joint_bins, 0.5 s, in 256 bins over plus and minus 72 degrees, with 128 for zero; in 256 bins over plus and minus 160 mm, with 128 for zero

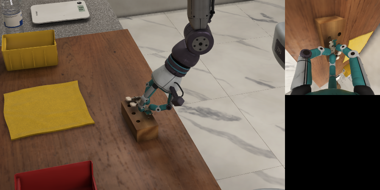R joints 13 58 124 -35 16, 461 -95 61, 52 -12 -85, 73 -46 51, 10, tips 0 -11 112, 14 8 125, -8 5 111. Torso joints 682. Camera 735 823 762, -23 -79 -57, -96 28 -1

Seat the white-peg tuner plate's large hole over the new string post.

125 128 129 126 131 0 128 128 128 128 128 128 128 128 128 128
